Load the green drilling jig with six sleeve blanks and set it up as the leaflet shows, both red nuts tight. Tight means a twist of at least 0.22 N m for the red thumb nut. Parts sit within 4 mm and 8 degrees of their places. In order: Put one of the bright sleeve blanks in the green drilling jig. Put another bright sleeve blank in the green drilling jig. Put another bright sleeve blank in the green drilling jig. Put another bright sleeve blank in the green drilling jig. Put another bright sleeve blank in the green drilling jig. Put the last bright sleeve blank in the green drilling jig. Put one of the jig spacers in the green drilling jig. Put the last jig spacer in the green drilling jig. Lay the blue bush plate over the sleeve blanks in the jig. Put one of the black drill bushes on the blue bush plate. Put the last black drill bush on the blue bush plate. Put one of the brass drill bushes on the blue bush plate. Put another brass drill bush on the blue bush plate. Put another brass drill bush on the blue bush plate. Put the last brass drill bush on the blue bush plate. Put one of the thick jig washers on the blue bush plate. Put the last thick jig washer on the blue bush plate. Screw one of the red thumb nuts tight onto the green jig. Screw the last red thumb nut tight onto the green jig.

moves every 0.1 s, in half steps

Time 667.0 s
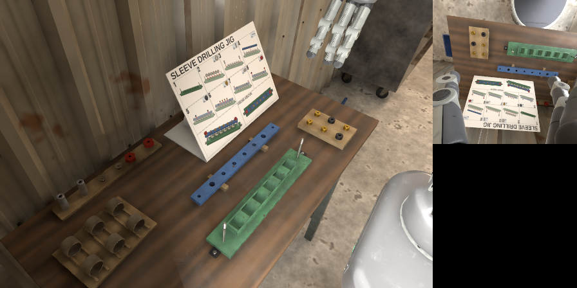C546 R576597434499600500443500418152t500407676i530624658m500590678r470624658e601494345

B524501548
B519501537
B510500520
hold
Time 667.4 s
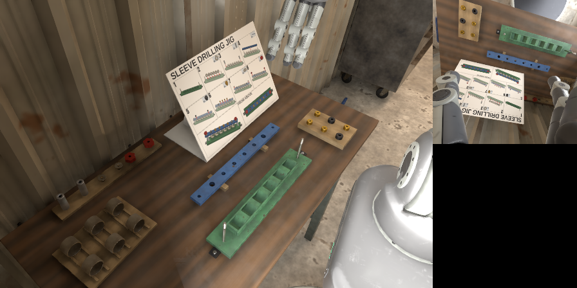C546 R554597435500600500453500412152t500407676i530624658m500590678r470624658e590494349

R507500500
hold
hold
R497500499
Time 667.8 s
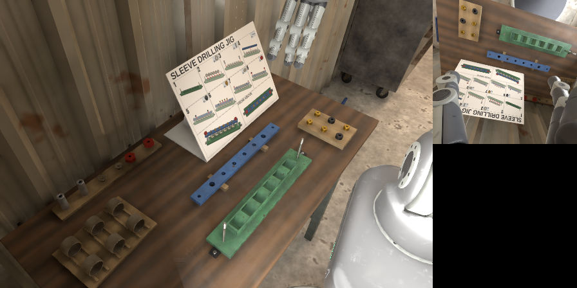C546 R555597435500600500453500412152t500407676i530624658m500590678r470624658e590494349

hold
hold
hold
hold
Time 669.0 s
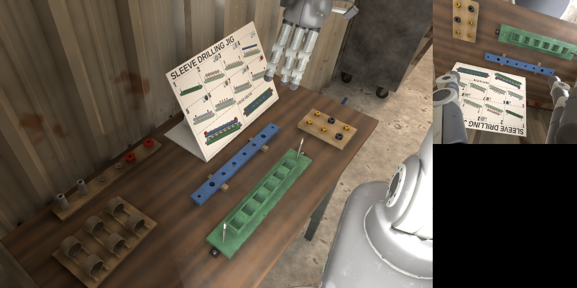C546 R555612435500600500453500412152t500407676i530624658m500590678r470624658e590507350

R500538500e499540498
R500538500e499540498
R500530500e500538496
R500516500e499528494
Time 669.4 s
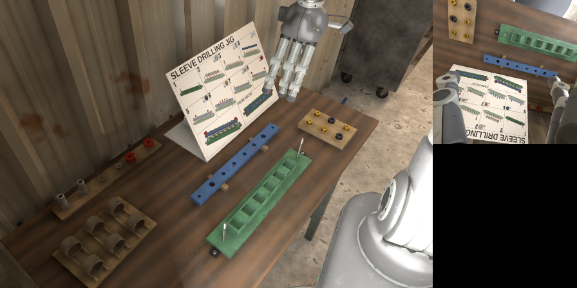C546 R555620435500600500453500412152t500407676i530624658m500590678r470624658e590516349

hold
hold
hold
hold
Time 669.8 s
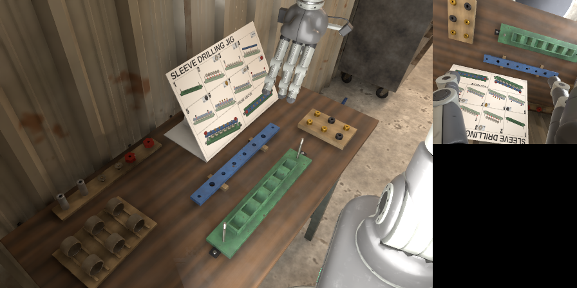C546 R555621435500600500453500412152t500407676i530624658m500590678r470624658e590517349

R496502498t500501500m500499500
R483510487500494500500t500509500m500491500
R468518477500486500500t500512500m500488500
R457522472500482500500t500511500m500489500
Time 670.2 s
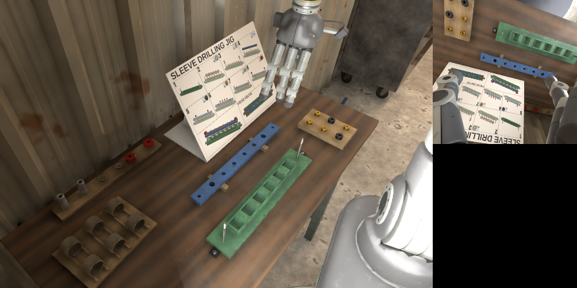C546 R551623432500600500457500410144t500415677i530624658m500582679r470624658e589517348

R452524470500482500500t500509499m500490499
R452524470500480500500t500508499m500489499
R452524470500480500500t500507499m500489499
R454524469500482500500t500507500m500488500
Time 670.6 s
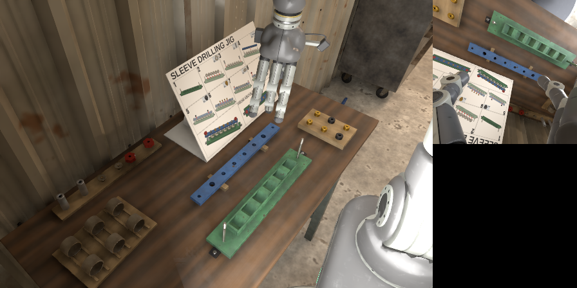C546 R540628425500600500472500404120t500425676i530624658m500569678r470624658e587517349

R453524468500482500500t500507500m500487500
R451524469501480502500t500507500m500487500
R451524469499480503500t500508500m500487500
R453524468498480501500t500509500m500487500
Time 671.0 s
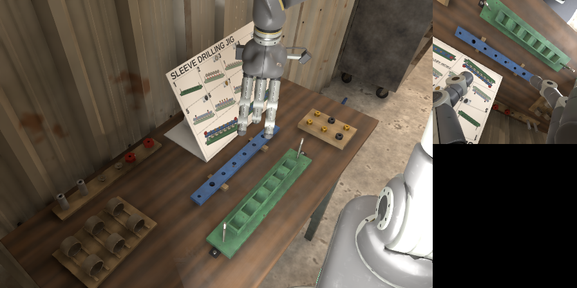C546 R530634418500600500486500401099t500432676i530624658m500554678r470624658e585518351

R454526469500480500500t500509500m500488500
R452524470500482500500t500510500m500488500
R451524469500482500500t500510500m500488500e494510525
R451524469501480502500t500510500m500488500
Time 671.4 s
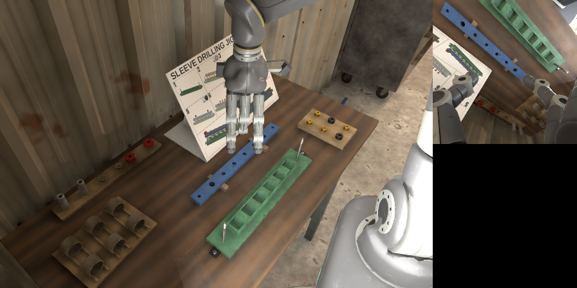C546 R519639411501600500501500400074t500442676i530624658m500540678r470624658e583519355

R454524469501480502500t500510500m500495500
R453524468500480500500t500511500m500495500
R451524469500482500500t500512500m500497500
R452524470498482501500t500512500
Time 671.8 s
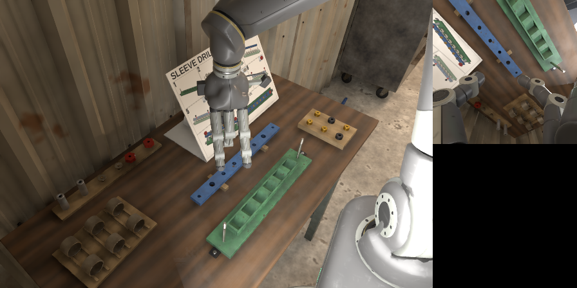C546 R508645404500600500516500401055t500454676i530624658m500532678r470624658e579522361

R452524470498480501500t500512500
R452524470501480502500t500502500m500497500
R451524469501480502500t500508498i500499501m500486497r500499501
R453524468500482500500t500502499i500501499m500499500r500501499
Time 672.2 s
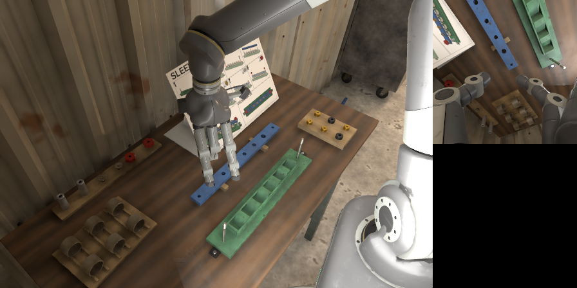C546 R498650396500600500531500405043t500462676i530624658m500528677r470624658e573525367

R454524469500482500500t500510498i500499501m500490497r500499501
R452524470499480503500t500503501i500502498m500507502r500502498
R451524469499480503500t500502501
R453524468500482500500i500502498r500502498
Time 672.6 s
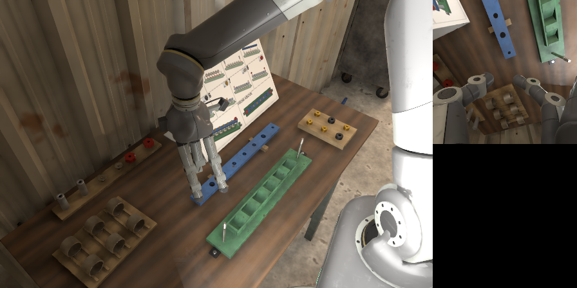C546 R487656389500600500545500411036t500468676i530623659m500527678r470623659e566530372

R451524469500482500500i500502498r500502498
R451524469501480502500
R454524469501480502500i500503497r500503497
R454524469500480500500
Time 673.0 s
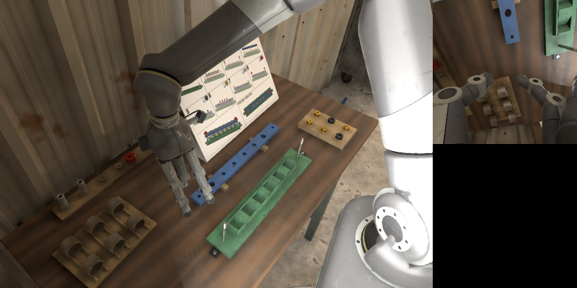C546 R476662382500600500558500419039t500467676i530622659m500530678r470622659e556535375

R452526470500482500500
R452526470501482502500
R454526469501480502500
R455528468500482500500
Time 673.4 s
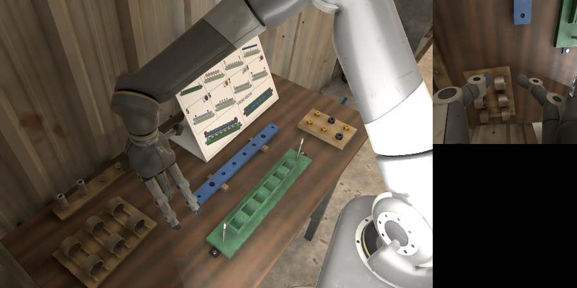C546 R466667375500600500570500428039t500467676i530622659m500530678r470622659e546542377

R454530469500482500500
R455532471499482503500
R459532474499482503500e461536509
R469534479501488502500e467534508
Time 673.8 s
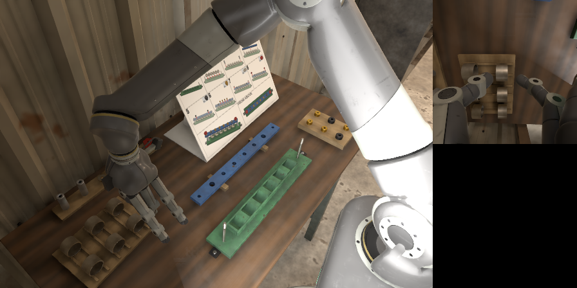C546 R456675368500600500579499439039t500467676i530622659m500530678r470622659e536549379

R478536487501492502500e474526504
R491522493
R499506498
hold
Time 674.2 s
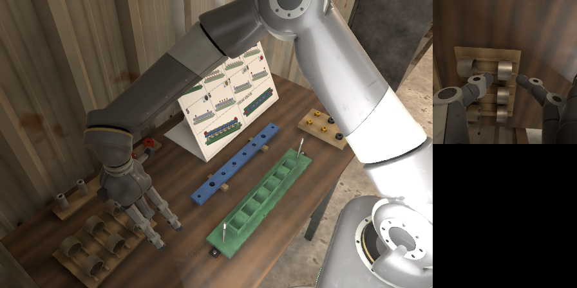C546 R453680367500600500581500442039t500467676i530622659m500530678r470622659e533553379

hold
R498514501
R496528500500498500500
R496534500
